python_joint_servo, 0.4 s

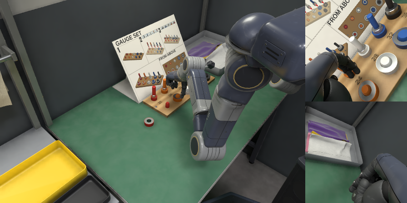R joints -11 37 40 122 -4 -113 -31, 450 -299 1092, 9 0 -100, 100 -4 9, 0, tips 21 44 80, 17 48 124, 6 43 74, -10 40 66, -22 39 60. L joints 54 12 -66 106 0 -74 18, 478 178 907, 2 1 -100, -100 -5 -2, 58, tips 15 -10 124, 24 -83 125, 6 -83 126, -10 -40 66, -22 -40 59. Torso joints 664. Base. Camera -311 602 1602, 71 -27 -65, -36 -93 0
right.servo_j([-0.198, 0.644, 0.699, 2.132, -0.073, -1.969, -0.544])
right.gripper.move(0.000)
right.move_thumb(0.021, 0.044, 0.080)
right.move_index(0.017, 0.048, 0.124)
right.move_middle(0.006, 0.043, 0.074)
right.move_ring(-0.010, 0.040, 0.066)
right.move_little(-0.022, 0.039, 0.060)
left.servo_j([0.950, 0.202, -1.156, 1.856, -0.008, -1.299, 0.308])
left.gripper.move(0.058)
left.move_thumb(0.015, -0.010, 0.124)
left.move_index(0.024, -0.083, 0.125)
left.move_middle(0.006, -0.083, 0.126)
left.move_ring(-0.010, -0.040, 0.066)
left.move_little(-0.022, -0.040, 0.059)
torso.move(0.664)
base.move(0.000, 0.000, 0.000)

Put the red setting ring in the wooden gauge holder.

right.move_thumb(0.021, 0.044, 0.081)
right.move_index(0.017, 0.047, 0.124)
right.move_little(-0.023, 0.039, 0.060)
left.servo_j([1.156, 0.058, -1.063, 2.008, 0.004, -1.374, 0.069])
left.gripper.move(0.059)
left.move_middle(0.006, -0.083, 0.125)
